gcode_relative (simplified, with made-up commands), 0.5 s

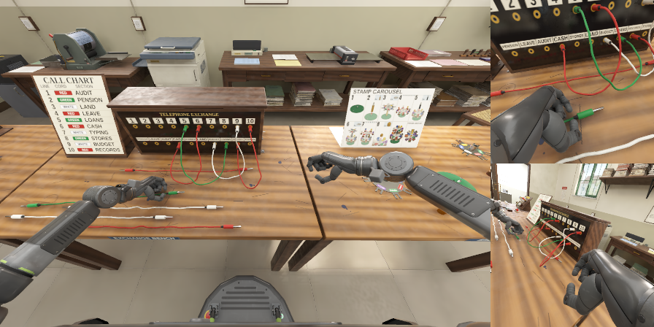R 452 -239 153, 2 53 -85, 77 54 35, 7, tips 17 31 107, 18 63 108, 7 43 74, -10 40 66, -21 39 59. L 464 339 12, 5 -51 -86, -99 -11 0, 7, tips 18 -31 106, 18 -63 108, 6 -43 74, -10 -40 66, -22 -39 59. Base. Head 0 46. Camera 83 0 610, 68 0 -73, 0 -100 0

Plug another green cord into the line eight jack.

T1 G91 G1 X-0.2 Y-0.4 Z0.0 A0.0 B0.0 C0.0 S6.9
T2 G91 G1 X1.2 Y-2.9 Z-15.8 A0.2 B-0.1 C0.0 S7.4
